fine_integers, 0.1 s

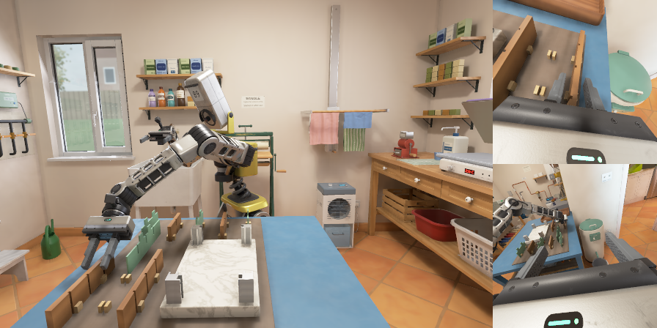R 327 -182 299, 57 81 -17, 82 -57 0, 110. L 624 504 65, 42 70 -57, 86 -52 0, 34. Base. Camera 611 1203 403, -50 -85 -17, -86 51 -2
32653,-18203,29900,-18008,-9387,-15210,11000,62372,50421,6474,-21266,-12009,-11111,3402,0,0,0

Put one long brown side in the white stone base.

32653,-18203,29501,-18009,-9387,-15208,11000,62373,50421,6074,-21268,-12009,-11107,3402,-8,-4,0
